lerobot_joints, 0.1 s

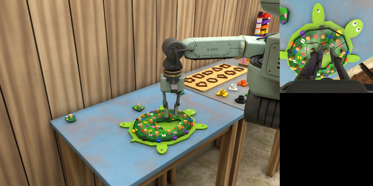R joints 72 97 -83 129 -80 91 -82, 595 -42 48, 0 0 -100, -65 -76 0, 23. Torso joints 573. Base. Camera 28 551 497, 72 -56 -41, -63 -78 -3
{"j1.pos": 71.7, "j2.pos": 97.2, "j3.pos": -82.8, "j4.pos": 128.7, "j5.pos": -80.0, "j6.pos": 90.9, "j7.pos": -81.6, "grip.pos": 19, "t1.pos": 572.9, "forward.pos": 0.0, "left.pos": 0.0, "turn_left.pos": 0.0}

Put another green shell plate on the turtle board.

{"j1.pos": 69.8, "j2.pos": 98.0, "j3.pos": -81.6, "j4.pos": 125.8, "j5.pos": -78.7, "j6.pos": 91.9, "j7.pos": -84.4, "grip.pos": 19, "t1.pos": 572.9, "forward.pos": -0.2, "left.pos": -0.1, "turn_left.pos": 0.0}
